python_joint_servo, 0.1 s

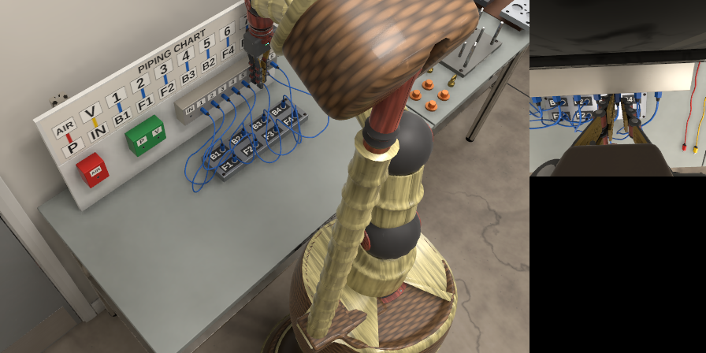R joints 7 14 57 48 0 62 -20, 690 -78 163, -1 0 -100, 23 -97 0, 12. Torso joints 261. Base. Camera -272 497 1287, 48 -30 -83, -50 -87 2
arm.servo_j([0.117, 0.244, 0.990, 0.833, -0.004, 1.078, -0.352])
arm.gripper.move(0.012)
torso.move(0.261)
base.move(0.000, 0.000, 0.000)

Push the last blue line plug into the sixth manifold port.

arm.servo_j([0.113, 0.267, 0.976, 0.813, -0.001, 1.078, -0.349])
arm.gripper.move(0.000)
